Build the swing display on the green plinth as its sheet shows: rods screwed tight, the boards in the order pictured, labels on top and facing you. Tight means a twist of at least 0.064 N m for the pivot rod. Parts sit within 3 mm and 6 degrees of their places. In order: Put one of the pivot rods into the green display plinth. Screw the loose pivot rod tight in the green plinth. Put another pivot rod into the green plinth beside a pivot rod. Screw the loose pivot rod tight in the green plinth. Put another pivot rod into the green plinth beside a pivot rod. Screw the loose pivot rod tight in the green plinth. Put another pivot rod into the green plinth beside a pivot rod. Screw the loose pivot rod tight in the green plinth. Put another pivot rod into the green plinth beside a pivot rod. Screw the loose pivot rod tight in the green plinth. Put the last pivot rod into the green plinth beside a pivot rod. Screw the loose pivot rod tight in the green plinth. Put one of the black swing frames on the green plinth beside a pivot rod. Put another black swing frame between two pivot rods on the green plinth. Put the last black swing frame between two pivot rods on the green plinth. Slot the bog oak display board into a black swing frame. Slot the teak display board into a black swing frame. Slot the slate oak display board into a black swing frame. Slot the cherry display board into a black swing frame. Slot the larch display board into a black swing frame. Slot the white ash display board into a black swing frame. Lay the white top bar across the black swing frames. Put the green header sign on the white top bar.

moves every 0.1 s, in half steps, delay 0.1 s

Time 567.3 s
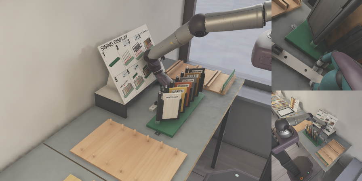C532 R546694550497600502583504445021t516531623i523567625m507567624r490542556l478542551e571584516

R502490501r500501499
R502472501
R502442499
R503414497t502520494i499490498m499489497r500501500
R503392490e474392467
R505384485e479388467
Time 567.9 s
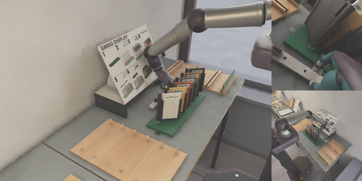C532 R546685550497600502583504445012t516536622i523563625m506563624r490543556l478542551e567572512

R506384475t500508497i500493498m500494499
R509388463i500494498
R510406461t498488506i501501502m500502504r500497510l501497509
R508440473t498490505i501501502m500501503
Rt499494504i501500501m500499502
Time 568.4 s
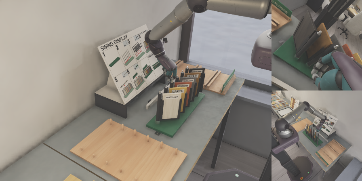C532 R546663544496600502583504445000t516542622i523558625m506556624r490541562l479539556e565551503

Rt500501501i500496500m500496500
Rt500503500i500496500m500496500
Rt500500501i500499500m500501500
R501506502t500483500i500515500m500517500
R500516506t500480500i500518500m500520500
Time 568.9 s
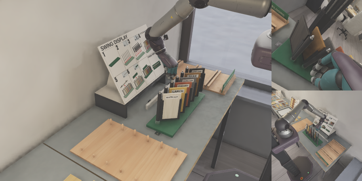C532 R547661543497600502583504445000t515540625i524555625m506554625r490540566l479539560e565551503

R498532514501500502500
R496544520
R496552522
R495556524501500502500
R495558524501498502500
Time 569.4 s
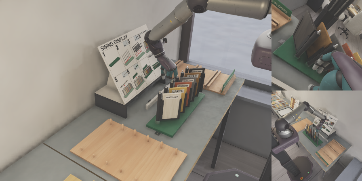C532 R546669546496600503583505445037t515521624i524572625m506573625r490540566l479539560e565559507

R493558523
R496554522501498502500
R494550519501500504500
R497544516
R498538512501500502500
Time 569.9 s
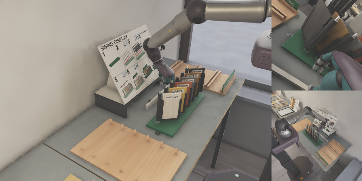C532 R544680551495600503584506445037t515521624i524572625m506573625r490540566l479539560e567571512

R500536508
R501534504
R499532502
R499532502
R499526502
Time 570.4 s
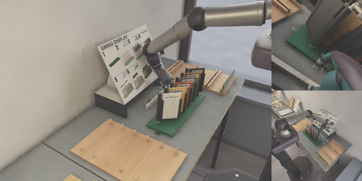C532 R543688552494600504584507446037t515521624i524572625m506573625r490540566l479539560e569579515

R504522501
R507512498
R512506495500500500500
R512498493
R515494492499500498500
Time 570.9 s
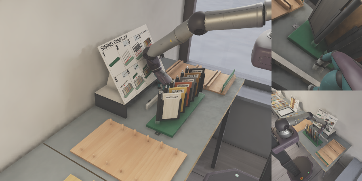C532 R544691552494600504584507446037t515521624i524572625m506573625r490540566l479539560e570581515

R516492490
R517492491
R517492491498500499500
R517492491
R512492493498500499500
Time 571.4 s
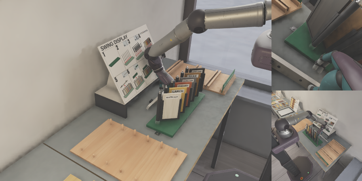C532 R546690550496600503584505446037t515520624i524572625m506573625r490540566l479539560e569578513

R507492496
R499490502
R491490508
R489490509
hold
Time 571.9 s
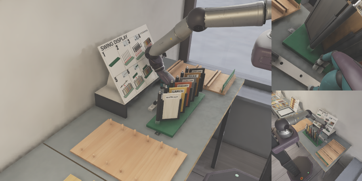C532 R546689550496600502584505446037t515520624i524572625m506573625r490540566l479539560e569578513

hold
hold
R502508501501500498500
R502516501
R502524499
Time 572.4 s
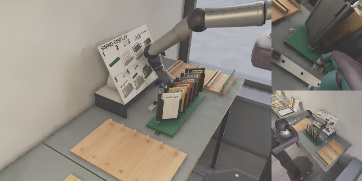C532 R545689550496600502584504446037t515520624i524572625m506573625r490540566l479539560e569579514

R502522499
R504520499
R504516501
R504510501
R504508501t500501500
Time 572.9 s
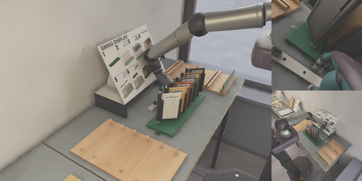C532 R546693550497600503584504446037t515520624i524572625m506573625r490540566l479539560e571584515

Rt500507500i499498500m500498500l500500499
R502502499t501514497i499494499m500494498r500500497l500500498
R502500499500500500500t502521494i499489498m500490497l501500497
Rt501515496i499491498r500500497l501501497
Rt501513496i499492498m500493498r500500497
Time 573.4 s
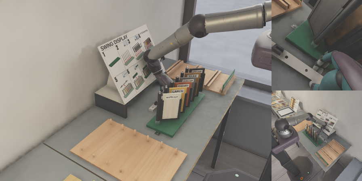C532 R546694550497600503584504446022t516531622i523568625m506568624r490540563l479539557e571585516

Rt501514496r500500497l501500498
Rt501516495i499490498m500491498r500500497l500500498
Rr500501497l500500498
Rt501517495l500500498
R502500501
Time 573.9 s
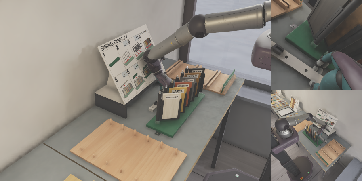C532 R546694550497600502584504446021t516531623i523567625m507567624r490541559l479540553e571585516

Rm499491497r500501498l500501498
hold
R502496501
R502492501r499501499l500501499
R502482499
R502470499
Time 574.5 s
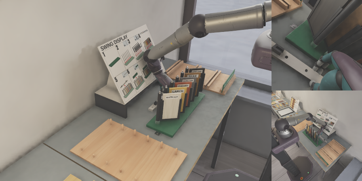C532 R546693550497600502584504446021t516531623i523567625m506567624r490542556l478541551e571584515

R502462499
R504460499
R504468501e492470498
Re497482503
hold
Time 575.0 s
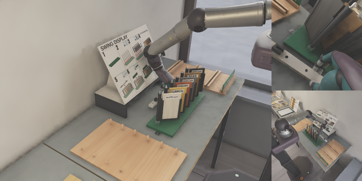C532 R546687550497600502584504446021t516531623i523567625m506567624r489542556l478541551e568577514

R504496501
hold
hold
R502486501
R502472501
R502446501
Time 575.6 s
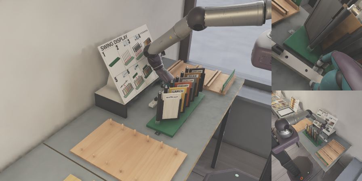C532 R546686550497600503584504446021t516531623i523567625m506567624r489542556l478541551e568575513

R503424497
R503404490
R505396483
R507394471
R508396461
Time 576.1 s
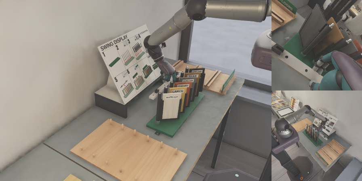C532 R546670548497600503584504446021t516531623i523567625m506567624r489542556l478541551e565558507

R509402448499500498500
R511408441e505410447
R512414433
R512418426498500499500
R513424420498498499500
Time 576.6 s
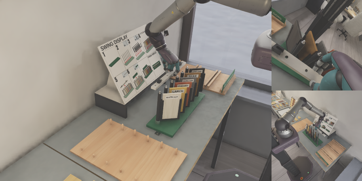C532 R547651537497600502584504446021t516531623i523567625m506567624r489542556l478541551e566539495

R513432416
R513450414
R514470419498500499500
R512496439
R508514465
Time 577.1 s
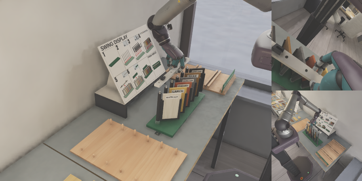C532 R549640520497600502584503446021t516531623i523567625m506567624r489542556l478541551e569528483

R504516487
R503510497
hold
hold
hold
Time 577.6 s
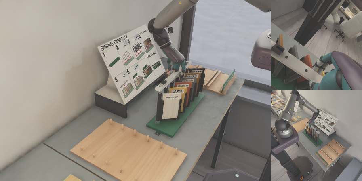C532 R549642517498600501584503446021t516531623i523567625m506567624r489542556l478541551e569529482

hold
R504500501
R504504501
R504506501
R502508501
R502510501
R502510501
